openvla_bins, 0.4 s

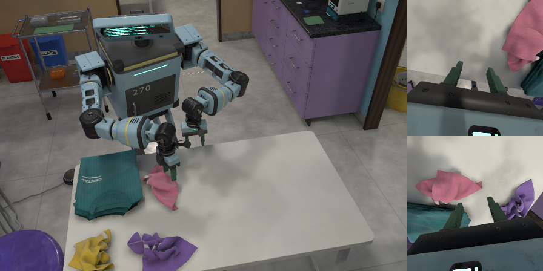R -140 158 1634, 3 78 62, 56 51 -66, 55. L -37 39 1799, 5 76 65, -99 14 -9, 55. Base. Camera 2172, -5 -76 -65

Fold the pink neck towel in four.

131 146 133 121 83 95 121 107 145 131 129 128 127 122 128 128 128
